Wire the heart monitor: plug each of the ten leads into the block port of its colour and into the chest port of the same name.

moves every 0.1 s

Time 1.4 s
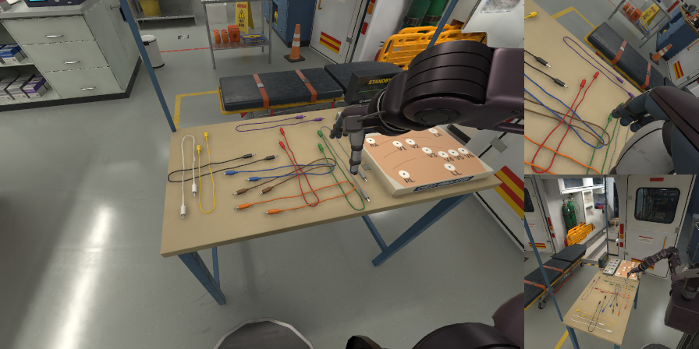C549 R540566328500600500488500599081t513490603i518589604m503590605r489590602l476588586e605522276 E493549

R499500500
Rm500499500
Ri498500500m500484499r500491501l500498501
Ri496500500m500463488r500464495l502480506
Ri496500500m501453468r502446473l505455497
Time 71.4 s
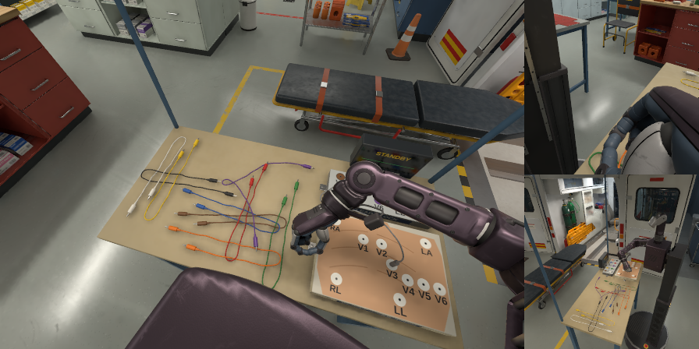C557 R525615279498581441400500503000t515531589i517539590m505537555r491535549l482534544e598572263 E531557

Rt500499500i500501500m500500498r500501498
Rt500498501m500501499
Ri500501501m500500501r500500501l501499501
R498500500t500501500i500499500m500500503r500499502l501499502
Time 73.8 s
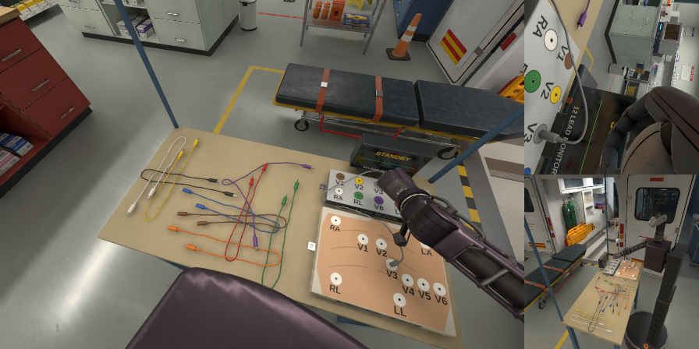C557 R591621327563560548440499580000t515531588i517539589m505537556r492535549l482534545e608579230 E531557

R512545512506504496500t501507497i501494496r500501498l500501498
R506541506502502498500t500501499i500499499m500500498
R501533502501501499500t500498501i500502501m500500498r500501498l500501498
R499522501m500501500r499500500l501500500
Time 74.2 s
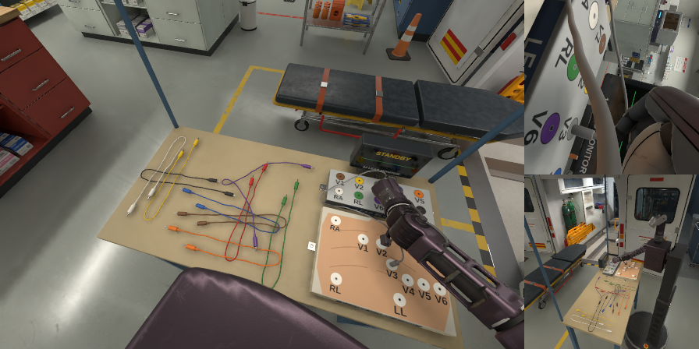C557 R595636330568555549443496582000t515530589i517540590m505537553r492536547l481535543e602589231 E531557

Rm500500502r500499502l501499502
Rt501504498i501496497m500499503r500498503l501498503
Rt501511494i502491493r500499502
Rt502514492i503488491m499500500r500500499l500500499
Rt501509495i502492494m500500498
Rt501504499i501496498r500501498
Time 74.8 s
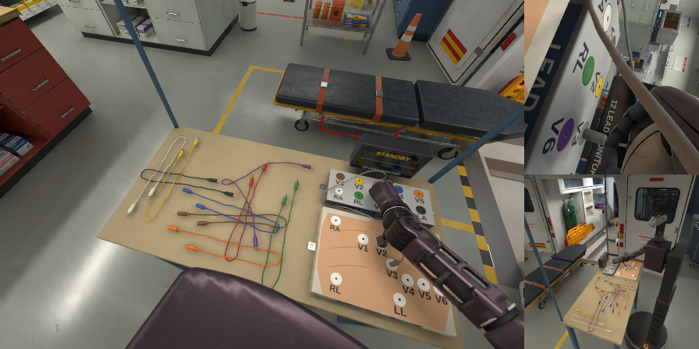C557 R595639330568555549443496582000t515531588i517539589m505537554r492535549l482534544e600591231 E531557

Rt500498501i500501501m500500498r500501498l500501498
Ri500502501m500501499l500501499
R498499500m500501501r500500501l500500501
Rt500501499i500499499m500500503r500499503l501499502
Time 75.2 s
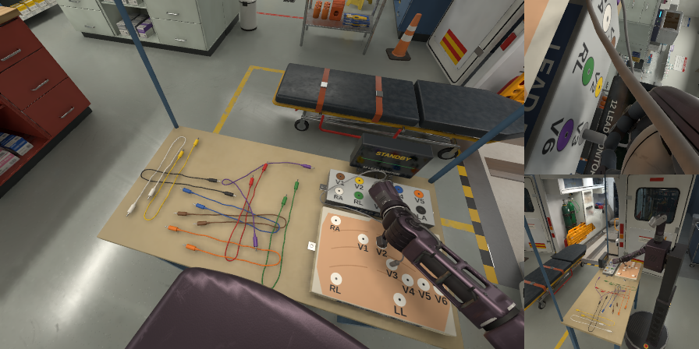C557 R595639330568555549444496582000t515529589i517541590m505538554r492536548l482535543e600591231 E531557

Rt501507496i502493495l501499502
Rt502513493i503488491m500500501r500500501
R499499500t502513493m500500499r500500499
R498489499t501508496i502495495m500500501r499500500
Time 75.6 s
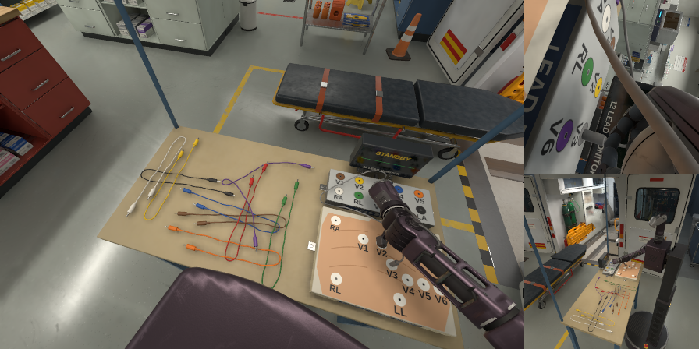C557 R595639330568555549444496582000t515531588i517539589m505537555r492535549l482534545e600591231 E531557

R497475499499499500500t500496500i499509501m500499504r500500502l500499503
R490456498496497502500t499487502i497522502r500498505
R480442496492494506500t499485503i497523503m500498504r500499505
R462445490486489511500t499488503m500499503l500500501
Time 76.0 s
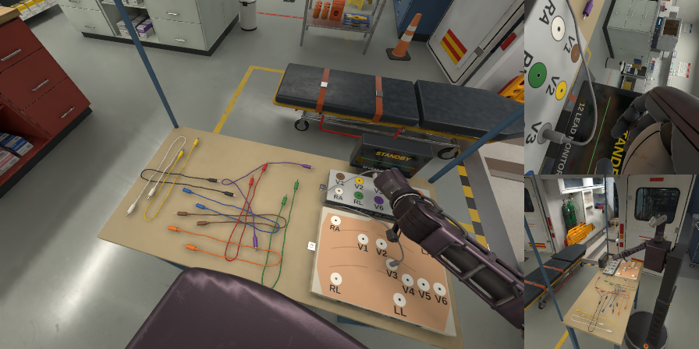C557 R590622329562561549439499580016t514519590i514560591m505535560r492534554l482533548e606581232 E531557

R446457485481485515500t499495500m500501503r500500502l500500501e517451516
R434475482477481518500i500501500l500500501
R430488482476480520500l500500501
R428499482475480520500i500499500l500500501
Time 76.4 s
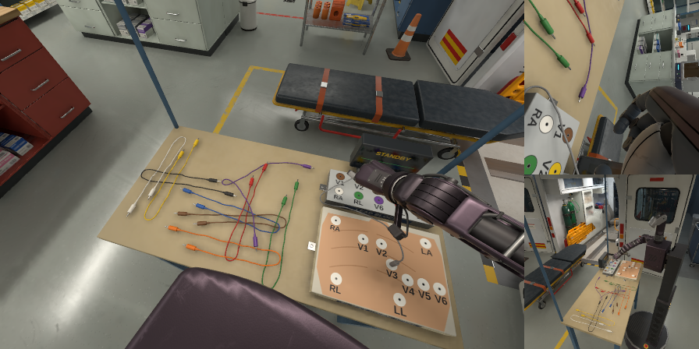C557 R565614322534586539422503562021t513516590i514563592m505537562r492534555l482533549e610566239 E531557

R427504483474480519500
R428509483473481517500l501500501
R427514484473481515500
R428520484473482512500
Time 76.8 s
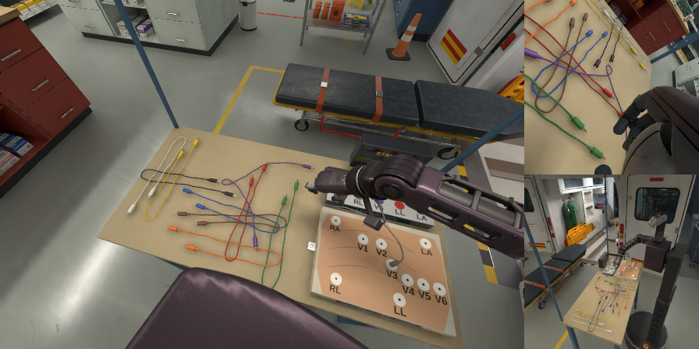C557 R537618314508599511408503539021t513516590i514562592m505537562r492534556l482533550e605563255 E531557

R429525485473482510500
R432528485473483509500
R435532486473483508500
R443536488475484506500
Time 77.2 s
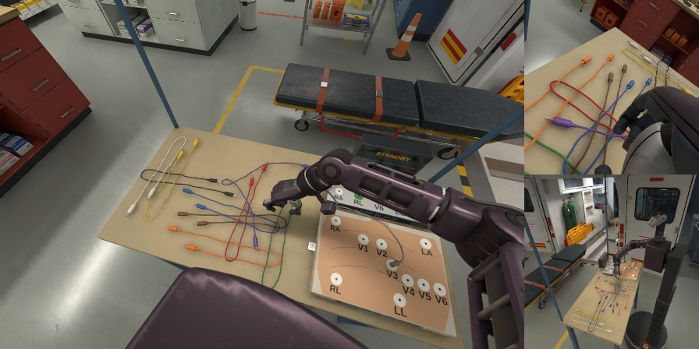C557 R511630308499597476401503516021t513516590i514562592m505537562r492534556l482533550e587573273 E531557

R452541490475484505500
R462545493477485503500
R471546495479486501500
R480538497484489500500
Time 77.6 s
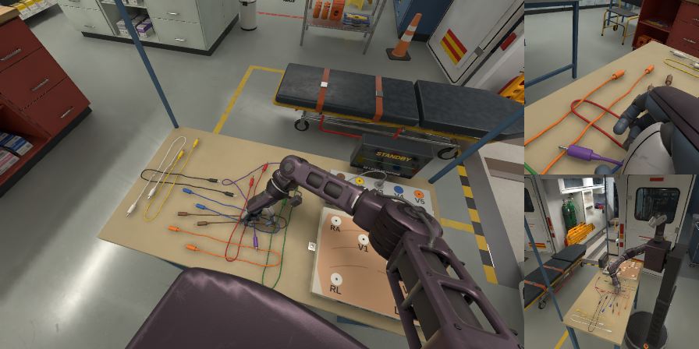C557 R498646304503585447400500495021t513516590i514562592m505537562r492534556l482533550e561586281 E531557

R487527498489493500500
R494514499495497499500
R498506499498499499500
hold
